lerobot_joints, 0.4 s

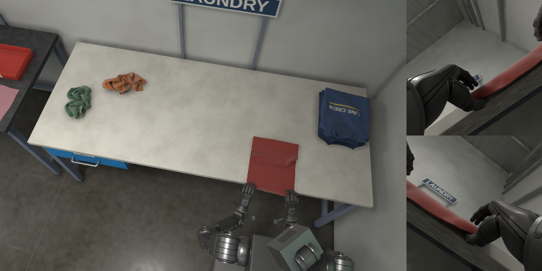R joints 11 21 -63 62 -121 -74 150, 477 -103 796, 97 17 -18, 18 3 98, 30, tips 13 19 104, 18 60 105, 3 62 105, -11 61 102, -23 63 92. L joints 11 20 -64 62 -121 -74 150, 476 94 797, 97 -18 -18, -17 4 -98, 32, tips 13 -16 105, 17 -60 105, 4 -61 105, -10 -61 102, -23 -63 92. Torso joints 765. Base. Camera -99 302 2467, 45 6 -89, 18 -98 2
{"right_j1.pos": 10.8, "right_j2.pos": 20.5, "right_j3.pos": -62.8, "right_j4.pos": 62.2, "right_j5.pos": -121.1, "right_j6.pos": -74.3, "right_j7.pos": 150.5, "right_grip.pos": 37, "right_thumb_x.pos": 12.8, "right_thumb_y.pos": 18.8, "right_thumb_z.pos": 104.3, "right_index_x.pos": 17.7, "right_index_y.pos": 60.4, "right_index_z.pos": 105.3, "right_middle_x.pos": 3.5, "right_middle_y.pos": 61.8, "right_middle_z.pos": 105.2, "right_ring_x.pos": -10.5, "right_ring_y.pos": 60.5, "right_ring_z.pos": 101.9, "right_little_x.pos": -22.8, "right_little_y.pos": 62.6, "right_little_z.pos": 91.8, "left_j1.pos": 11.3, "left_j2.pos": 19.9, "left_j3.pos": -63.8, "left_j4.pos": 61.9, "left_j5.pos": -121.1, "left_j6.pos": -74.3, "left_j7.pos": 149.8, "left_grip.pos": 40, "left_thumb_x.pos": 12.8, "left_thumb_y.pos": -15.6, "left_thumb_z.pos": 105.0, "left_index_x.pos": 17.3, "left_index_y.pos": -60.5, "left_index_z.pos": 105.4, "left_middle_x.pos": 3.6, "left_middle_y.pos": -60.7, "left_middle_z.pos": 105.5, "left_ring_x.pos": -10.0, "left_ring_y.pos": -60.6, "left_ring_z.pos": 101.9, "left_little_x.pos": -22.8, "left_little_y.pos": -62.5, "left_little_z.pos": 91.8, "t1.pos": 765.0, "forward.pos": 0.0, "left.pos": 0.0, "turn_left.pos": 0.0}

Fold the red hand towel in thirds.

{"right_j1.pos": 9.8, "right_j2.pos": 22.1, "right_j3.pos": -62.5, "right_j4.pos": 65.8, "right_j5.pos": -120.8, "right_j6.pos": -73.4, "right_j7.pos": 148.7, "right_grip.pos": 24, "right_thumb_x.pos": 12.9, "right_thumb_y.pos": 23.2, "right_thumb_z.pos": 104.0, "right_index_x.pos": 17.7, "right_index_y.pos": 53.6, "right_index_z.pos": 105.4, "right_middle_x.pos": 3.5, "right_middle_y.pos": 55.7, "right_middle_z.pos": 105.3, "right_ring_x.pos": -10.5, "right_ring_y.pos": 54.3, "right_ring_z.pos": 101.9, "right_little_x.pos": -22.9, "right_little_y.pos": 57.7, "right_little_z.pos": 91.8, "left_j1.pos": 10.4, "left_j2.pos": 21.4, "left_j3.pos": -63.5, "left_j4.pos": 65.5, "left_j5.pos": -120.8, "left_j6.pos": -73.5, "left_j7.pos": 148.2, "left_grip.pos": 20, "left_thumb_x.pos": 12.9, "left_thumb_y.pos": -26.8, "left_thumb_z.pos": 103.0, "left_index_x.pos": 17.3, "left_index_y.pos": -52.8, "left_index_z.pos": 104.5, "left_middle_x.pos": 3.6, "left_middle_y.pos": -55.1, "left_middle_z.pos": 104.5, "left_ring_x.pos": -10.0, "left_ring_y.pos": -51.2, "left_ring_z.pos": 101.9, "left_little_x.pos": -22.8, "left_little_y.pos": -52.8, "left_little_z.pos": 91.8, "t1.pos": 765.0, "forward.pos": -0.1, "left.pos": 0.0, "turn_left.pos": 0.0}
